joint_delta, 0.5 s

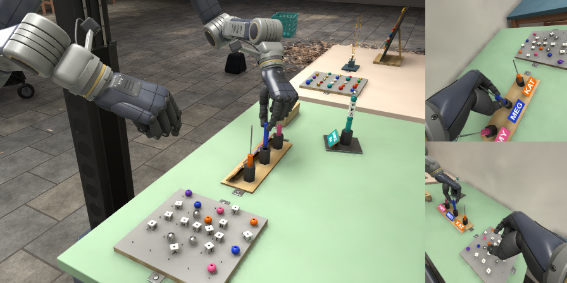R joints 88 44 -69 87 85 -76 -31, 449 -341 204, -1 41 -91, 92 35 15, 18, tips 15 24 125, 15 70 126, 6 43 75, -10 40 66, -22 39 60. L joints 16 32 -54 77 33 -60 7, 522 -18 104, -12 -15 -98, -85 52 2, 3, tips 16 -33 124, 16 -56 126, 7 -45 62, -10 -43 56, -22 -42 51. Torso joints 705. Base. Camera 824 -792 487, -45 76 -47, 86 51 0

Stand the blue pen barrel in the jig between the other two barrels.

R500500500500500500500501t500500500i500500500m500500500r500500501l501500500 L494492500472501525489497t500492498i501508497m500500501r500501500l501500500 B500500500
